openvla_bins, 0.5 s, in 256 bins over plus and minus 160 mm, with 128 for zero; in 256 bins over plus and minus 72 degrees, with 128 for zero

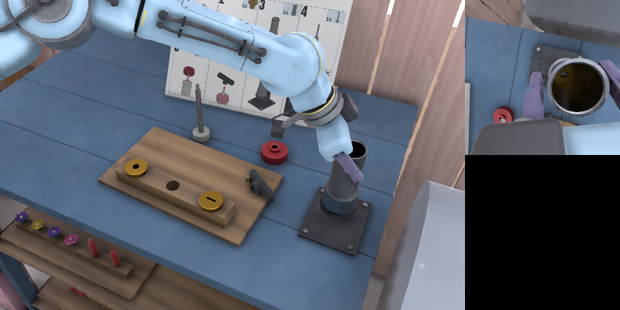R 197 -14 736, 58 61 54, -5 68 -73, 60. Camera 1483, -1 -72 -69

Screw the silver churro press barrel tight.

112 130 126 126 73 82 212
